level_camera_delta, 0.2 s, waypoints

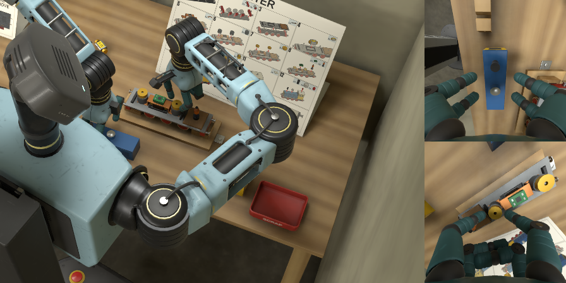R 8 1359 990, 0 100 0, -60 0 80, 29, tips 18 -23 131, 19 23 132, -19 -19 81, -19 12 105. L -181 1396 917, 0 100 0, 36 0 93, 54, tips 19 35 118, 19 -35 118, -19 -35 118, -19 35 118. Base. Camera 1459, 5 84 54, 100 -6 0

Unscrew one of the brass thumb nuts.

R502501482500623500499t501500500i500500501m500498504r500509487 L500501500500501501499t500500500i500501500m500500500r500500500 B500499500
